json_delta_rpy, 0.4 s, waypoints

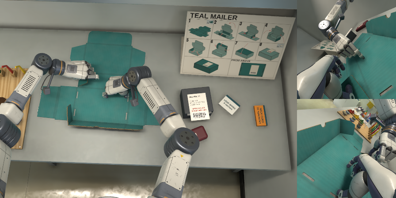R 608 -60 836, 2 0 -100, -4 100 0, 45, tips 15 6 123, 15 90 124, 6 43 74, -10 40 66, -22 39 60. L 676 53 866, 18 -39 -91, 12 92 -37, 27, tips 16 -17 106, 16 -76 107, 6 -44 74, -10 -40 66, -21 -39 60. Base. Camera 104 -216 2201, 34 1 -94, 4 -100 0

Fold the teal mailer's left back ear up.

{"right": {"position": {"x": -1.6, "y": -2.1, "z": -18.9}, "rotation": {"roll": -0.1, "pitch": 0.6, "yaw": 0.1}, "grip": 0.31, "thumb": {"thumb_x": 0.0, "thumb_y": 7.7, "thumb_z": 0.4}, "index": {"index_x": 0.5, "index_y": -2.7, "index_z": 0.1}, "middle": {"middle_x": 0.0, "middle_y": -0.1, "middle_z": 0.3}, "ring": {"ring_x": 0.0, "ring_y": 0.2, "ring_z": 0.5}, "little": {"little_x": 0.4, "little_y": 0.5, "little_z": -0.1}}, "left": {"position": {"x": -1.0, "y": -17.6, "z": -27.9}, "rotation": {"roll": -2.4, "pitch": -0.2, "yaw": -0.3}, "grip": 0.28, "thumb": {"thumb_x": -0.1, "thumb_y": 0.1, "thumb_z": -0.9}, "index": {"index_x": 0.0, "index_y": -0.1, "index_z": -0.2}, "middle": {"middle_x": 0.0, "middle_y": 0.1, "middle_z": 0.3}, "ring": {"ring_x": -0.1, "ring_y": -0.2, "ring_z": 0.4}, "little": {"little_x": 0.2, "little_y": 0.0, "little_z": 0.1}}}
